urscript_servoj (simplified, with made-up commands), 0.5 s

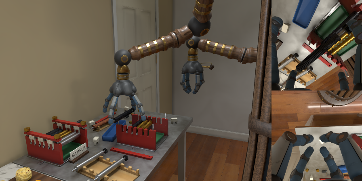R joints -58 -5 31 110 2 -105 -44, 464 -75 981, 0 -1 -100, 32 95 -1, 31, tips 0 -25 178, 26 0 179, 0 26 178, -26 0 179. L joints -47 51 121 101 -42 -73 44, 495 390 927, 4 2 -100, 45 -89 0, 195, tips 0 107 179, 115 0 177, 0 -107 180, -116 0 177. Torso joints 669. Base. Camera -462 944 1309, 81 -54 -23, -56 -83 -3
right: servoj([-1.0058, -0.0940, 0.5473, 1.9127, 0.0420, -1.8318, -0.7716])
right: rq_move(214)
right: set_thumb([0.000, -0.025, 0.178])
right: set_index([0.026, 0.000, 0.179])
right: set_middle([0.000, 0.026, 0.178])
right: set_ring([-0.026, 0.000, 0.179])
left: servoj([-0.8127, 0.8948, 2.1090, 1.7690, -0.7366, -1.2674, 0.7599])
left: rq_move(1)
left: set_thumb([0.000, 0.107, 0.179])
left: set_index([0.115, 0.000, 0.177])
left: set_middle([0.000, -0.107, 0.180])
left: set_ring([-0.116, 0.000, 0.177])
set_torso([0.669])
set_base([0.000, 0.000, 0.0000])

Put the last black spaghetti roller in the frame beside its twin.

right: servoj([-1.0059, -0.0947, 0.5469, 1.9137, 0.0427, -1.8316, -0.7708])
right: set_thumb([0.000, -0.026, 0.178])
right: set_index([0.027, 0.000, 0.179])
right: set_middle([0.000, 0.025, 0.178])
left: servoj([-0.8573, 0.9579, 2.0972, 1.6597, -0.8539, -1.2028, 0.9487])
left: rq_move(20)
left: set_thumb([0.000, 0.084, 0.184])
left: set_middle([0.000, -0.070, 0.186])
